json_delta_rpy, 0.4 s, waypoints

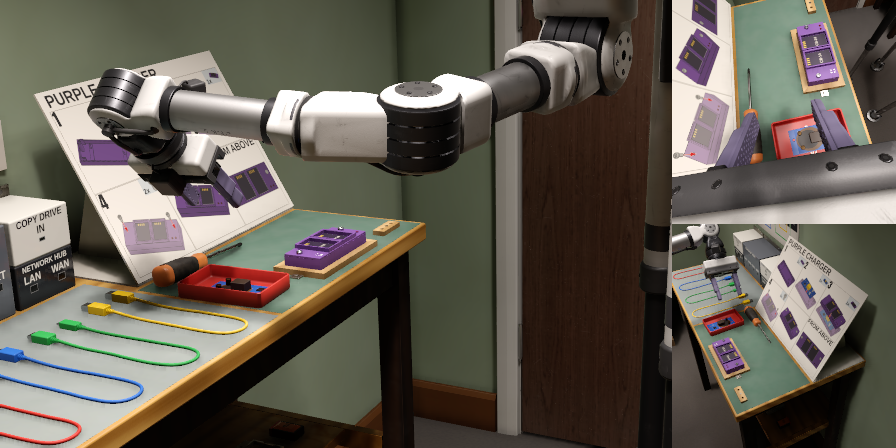R 729 116 130, -26 -66 -70, -95 31 5, 60. Camera 292 1515 518, 18 -94 -29, -98 -18 -5

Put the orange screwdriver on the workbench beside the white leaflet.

{"done": true}
